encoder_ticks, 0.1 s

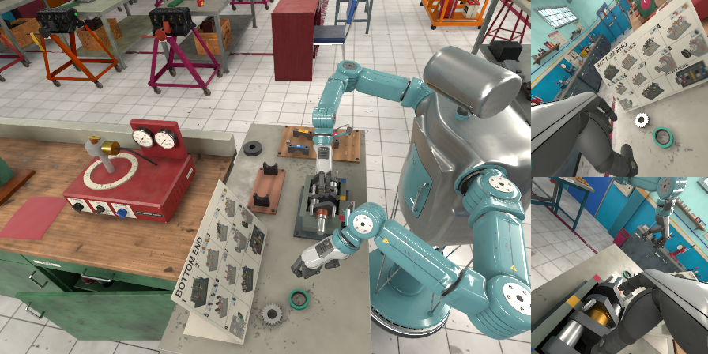R joints 109 25 -96 99 107 -51 -11, 453 22 165, -2 -1 -100, 13 99 -1, 96, tips 16 -11 123, 24 104 125, 7 104 125. L joints 103 74 -82 114 66 -82 58, 508 384 203, 0 0 -100, -95 -31 0, 31, tips 16 -15 108, 16 -79 109, 6 -44 74. Torso joints 287. Base. Camera 561 781 938, 9 -71 -70, -100 -6 -7
3283,2331,954,3177,3264,1468,1919,96,16,-11,123,24,104,125,7,104,125,3225,2891,1120,3347,2795,1114,2709,31,16,-15,108,16,-79,109,6,-44,74,287,0,0,2048

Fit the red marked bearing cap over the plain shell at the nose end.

3283,2331,954,3177,3264,1469,1919,96,16,-11,123,24,106,124,7,106,125,3225,2891,1120,3347,2795,1114,2709,31,16,-15,108,16,-79,109,6,-44,74,287,0,0,2048
